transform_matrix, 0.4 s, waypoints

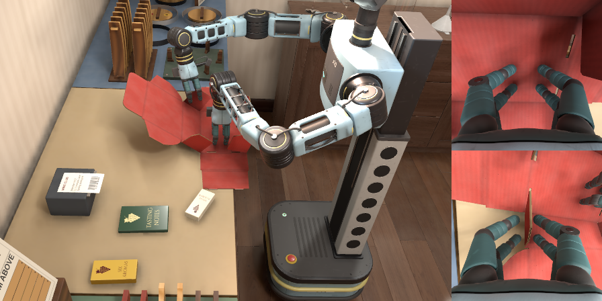R 559 -127 886, -23 17 -96, -20 95 22, 20, tips 19 -18 131, 19 18 131, -19 19 131, -19 -18 131. L 464 43 838, 0 0 -100, -5 100 0, 32, tips 19 24 131, 19 -24 131, -19 -24 131, -19 24 131. Base. Camera 518 1216 1803, -5 -75 -66, -100 2 5
right matrix: -0.952 -0.201 -0.233 0.559 -0.243 0.955 0.170 -0.127 0.188 0.219 -0.957 0.886; gripper: 0.020; thumb: 0.019 -0.018 0.131; index: 0.019 0.018 0.131; middle: -0.019 0.019 0.131; ring: -0.019 -0.018 0.131
left matrix: -0.999 -0.045 0.004 0.464 -0.045 0.999 -0.001 0.043 -0.004 -0.001 -1.000 0.838; gripper: 0.032; thumb: 0.019 0.024 0.131; index: 0.019 -0.024 0.131; middle: -0.019 -0.024 0.131; ring: -0.019 0.024 0.131
base: 0.000 0.000 0.000

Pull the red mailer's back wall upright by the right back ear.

right matrix: -0.951 -0.202 -0.234 0.559 -0.244 0.955 0.169 -0.127 0.189 0.218 -0.958 0.885; gripper: 0.005; thumb: 0.019 -0.010 0.131; index: 0.019 0.011 0.131; middle: -0.019 0.013 0.131; ring: -0.019 -0.010 0.131
left matrix: -0.999 -0.050 0.001 0.464 -0.050 0.999 -0.002 0.043 -0.001 -0.002 -1.000 0.832; gripper: 0.035; thumb: 0.019 0.026 0.131; index: 0.019 -0.026 0.131; middle: -0.019 -0.024 0.132; ring: -0.019 0.024 0.132
